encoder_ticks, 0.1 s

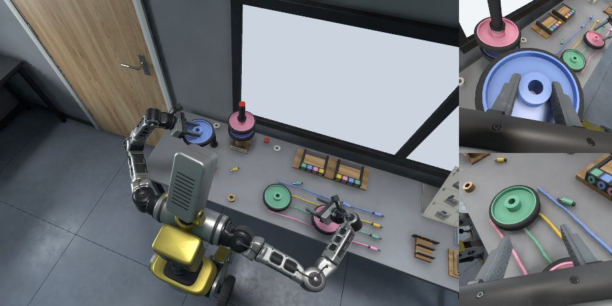R joints 121 102 -115 85 -45 84 -80, 362 -468 135, 36 71 -61, 89 -45 0, 69. L joints 84 44 -26 113 -80 95 13, 400 129 381, 42 -67 -62, -85 -53 0, 42. Torso joints 240. Base. Camera -226 -314 1386, 48 22 -85, 38 -92 -2
3420,3206,734,3011,1538,3004,1136,69,3002,2546,1747,3336,1133,3129,2194,42,240,0,0,2048

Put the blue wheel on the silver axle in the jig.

3388,3147,695,2828,1588,3072,988,69,3003,2546,1748,3335,1133,3129,2194,32,240,0,0,2048
